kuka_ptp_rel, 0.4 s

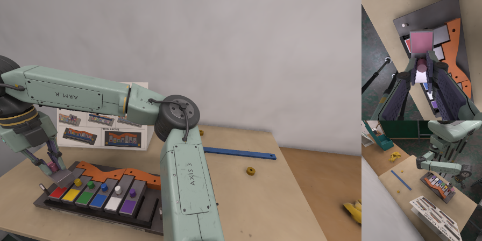R joints -18 110 -71 94 -68 106 41, 398 454 153, 0 0 -100, 98 -21 0, 15. Torso joints 581. Base. Camera 241 28 481, 80 27 -54, 32 -95 0

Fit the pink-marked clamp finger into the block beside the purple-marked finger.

PTP_REL {A1 12.60, A2 -0.69, A3 5.38, A4 12.36, A5 4.29, A6 -0.08, A7 -31.54}
GRIP(0.0)
SET_torso({t1 -1.1})
